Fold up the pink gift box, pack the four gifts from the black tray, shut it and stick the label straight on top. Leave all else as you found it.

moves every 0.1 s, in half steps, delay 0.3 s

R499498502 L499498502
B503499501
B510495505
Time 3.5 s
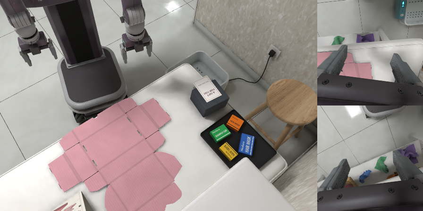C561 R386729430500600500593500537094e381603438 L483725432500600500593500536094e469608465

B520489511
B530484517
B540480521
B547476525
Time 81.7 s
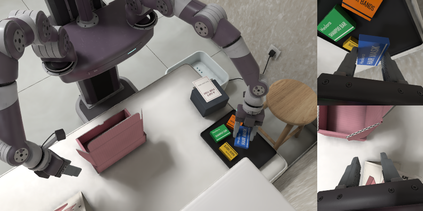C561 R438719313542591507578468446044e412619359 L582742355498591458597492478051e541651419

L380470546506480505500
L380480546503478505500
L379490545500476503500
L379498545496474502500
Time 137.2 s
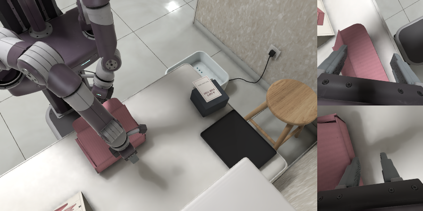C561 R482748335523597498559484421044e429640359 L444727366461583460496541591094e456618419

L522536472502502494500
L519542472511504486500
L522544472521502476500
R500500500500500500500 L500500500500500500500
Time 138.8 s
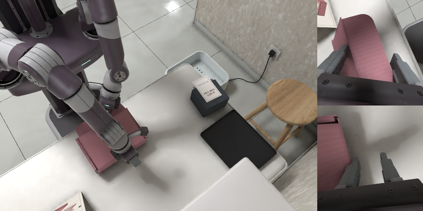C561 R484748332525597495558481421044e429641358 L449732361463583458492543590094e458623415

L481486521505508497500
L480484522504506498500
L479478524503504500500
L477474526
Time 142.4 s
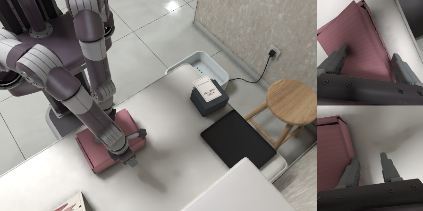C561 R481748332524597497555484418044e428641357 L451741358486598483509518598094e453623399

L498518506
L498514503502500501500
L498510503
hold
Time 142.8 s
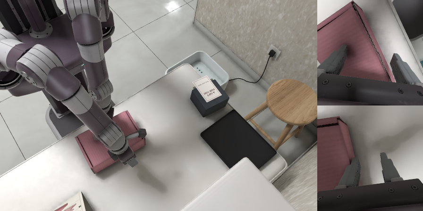C561 R482748332524597497555484418044e428641357 L450745360486598484509517598094e453626398

hold
hold
L500470513
L506440522
L522434530
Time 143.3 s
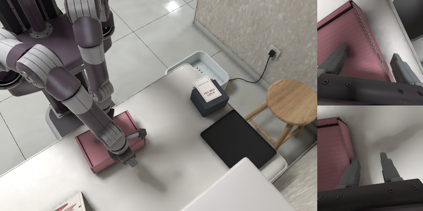C561 R482748332524597497555484418044e428641357 L449746360486598484509517598094e453627398

R499498502 L536444538
L545450543
L545454540
L527472527
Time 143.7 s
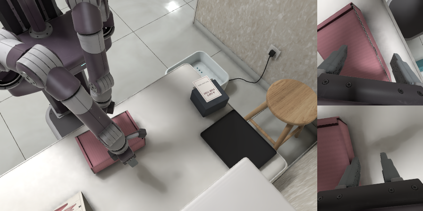C561 R482748332524597497555484418044e428641357 L452736365486598484509517598094e455617407

hold
L500498503
hold
hold
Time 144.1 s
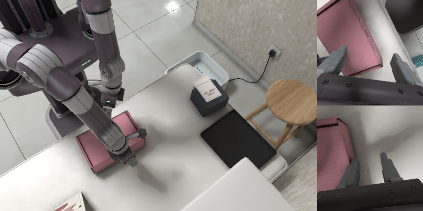C561 R482748332524597497555484418044e428641357 L460729372485598484509517598094e457612413

hold
L503500502
L521504509498494493500
L555512520496482482500
L587518535494472472500
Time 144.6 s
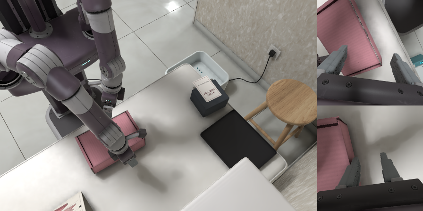C561 R482748332524597497555484418044e428641357 L460729372486598485509517598094e457612413

L608518544489464466500
Re501502498 L615510547478460463500e530506521
L608500547469458465500e532506525
Re501502498 L585490541458462472500e533508523
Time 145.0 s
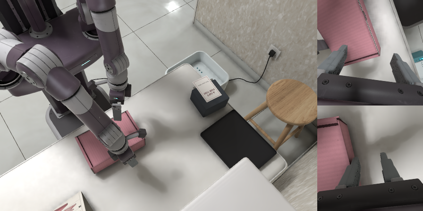C561 R482748332524597497555484418044e428641357 L474732377502598480497520598094e461612415

L558478530454466481500e530508526
L529470518451472492500
L507468511453478499500
L496470505461484505500
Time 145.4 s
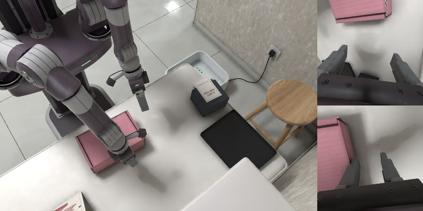C561 R482748332524597497555484418044e428641357 L494731385529588462477545586094e468614422

L492478501474490505500
L494488501486494502500
L497496500494498501500
hold
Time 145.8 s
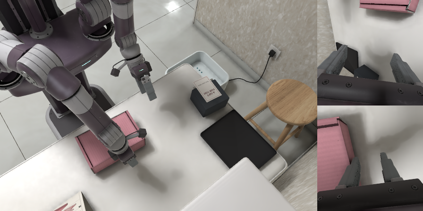C561 R482748332524597497555484418044e428641357 L496725387536573441465569564094e470615426

hold
hold
hold
hold
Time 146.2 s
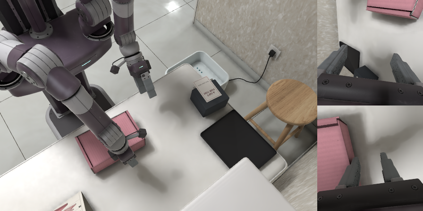C561 R482748332524597497555484418044e428641357 L496725387536571439464571561094e471615426

L497498500
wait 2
L503498505500500500460
L537500531500500500460
L574504558500502500460
L593508573500502500478
L595508577
L593508575
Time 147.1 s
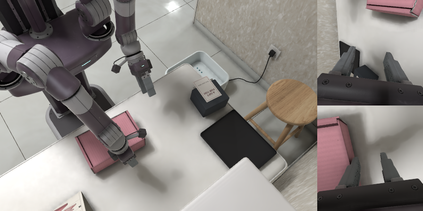C561 R482748332524597497555484418044e428641357 L501725391536571439464571561054e477616432

L595506574501502498500
L596506572
L596506575
L595506574501500498500
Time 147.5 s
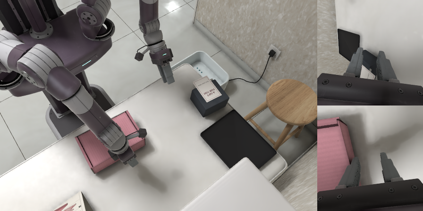C561 R482748332524597497555484418044e428641357 L521727407535571438465571561032e490619447

L588506569
L555504543
L519500515
L501496498
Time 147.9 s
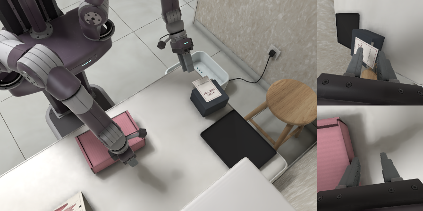C561 R482748332524597497555484418044e428641357 L542729423534571438466571562032e499624458

L497496498500500500500
hold
hold
L507536485
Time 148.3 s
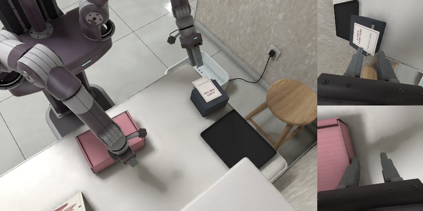C561 R482748332524597497555484418044e428641357 L547729427534571439466570562032e500625459

L515572468498502499500
L518570461
L516544464
L511516470501500498500
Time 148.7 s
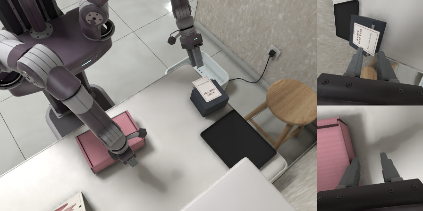C561 R482748332524597497555484418044e428641357 L548734425534571438466571562032e505631458

L508496476
L505492487
hold
hold
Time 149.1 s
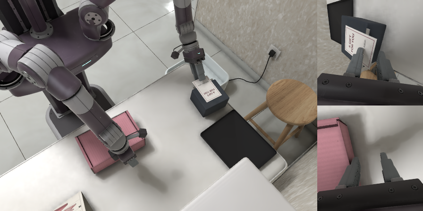C561 R482748332524597497555484418044e428641357 L552743417534571438467571562032e509636453

L497496500
L497496500500500500468
hold
hold
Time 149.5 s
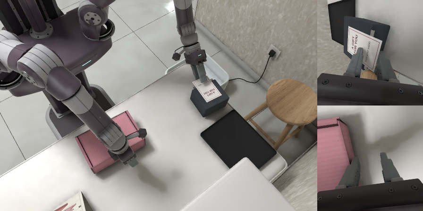C561 R482748332524597497555484418044e428641357 L552742416534571438467571562032e509636452

hold
L498508499
L497494500
L496474502
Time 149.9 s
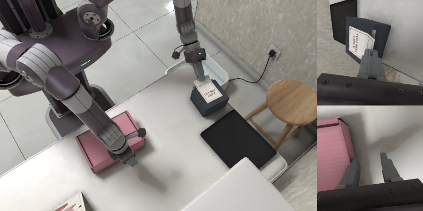C561 R481748332524597497555484418044e428641357 L552740417535570437468572562003e509636453

L495446503
L494422505
L501402496
L505404487
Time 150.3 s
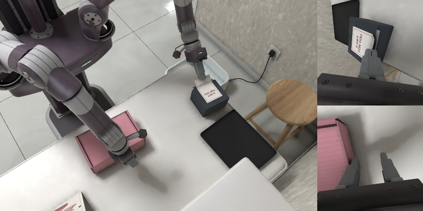C561 R482749332524597497555484418044e428641357 L552736416534570438466571562000e506631453

L503436490
hold
hold
hold
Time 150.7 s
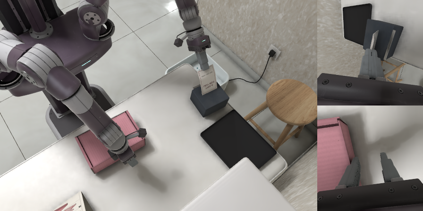C561 R482748332524597497555484418044e428641357 L553718415534571438466571562000e496619452

R492460497502502501470 L454496471
R481428492506506502500 L410496443500498500500
R443438491519514505500 L388496433500496500500
R407468493531522509500 L388498433
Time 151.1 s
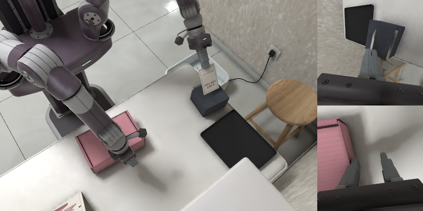C561 R482746332523597497555484418043e427639357 L550718413534571438466571562000e494617450

R392484492537526511500 L391498432500498500500
R394490493537526511500 L391500432500498500500
R408506497531524509500 L389500434500498500500
R427522499525518507500 L389498434500498500500
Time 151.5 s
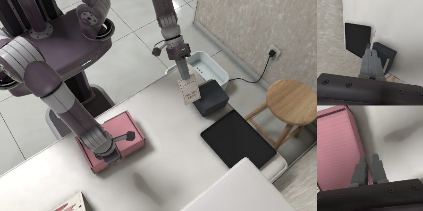C561 R466737330519597512543503410014e417631353 L527718398536571439465571561000e482612441

R459528501513510505500 L389498434499498502500
R484526500 L392500433499498502500
R496522502502500501500 L393502432
R499516502 L393502429
